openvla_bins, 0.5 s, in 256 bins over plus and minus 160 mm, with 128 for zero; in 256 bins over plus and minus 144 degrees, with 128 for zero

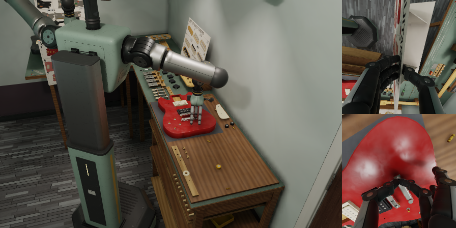R 149 8 1774, -2 85 53, -10 52 -85, 0, tips 0 -8 142, 23 79 144, 0 7 145, -23 79 144. L -615 -477 1867, -5 77 64, -42 -60 68, 0, tips 0 9 144, 23 -6 146, 0 -6 146, -23 -6 146. Base. Camera 1122, 2 -81 -59

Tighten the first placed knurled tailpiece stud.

128 128 128 128 128 128 49 128 103 138 128 143 118 128 160 145 128 144 117 128 128 128 128 128 128 0 128 128 128 128 128 128 128 128 128 128 128 128 128 128 128
